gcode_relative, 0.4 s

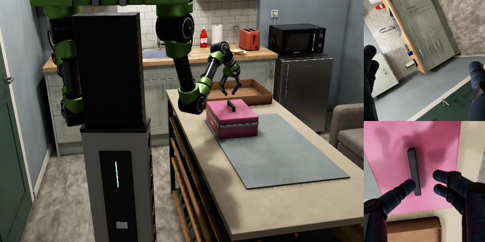R 461 -471 218, 0 7 -100, -22 97 6, 24, tips 0 -21 145, 12 20 146, -12 20 147. L 500 350 307, 89 -10 -45, -36 45 -82, 126, tips 0 75 145, 12 -74 147, -12 -74 147. Base. Camera -1432 -330 827, 92 5 -38, 5 -100 -2

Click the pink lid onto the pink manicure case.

T1 G91 G1 X-13.2 Y9.3 Z11.6 A0.0 B0.0 C0.0 S24.2
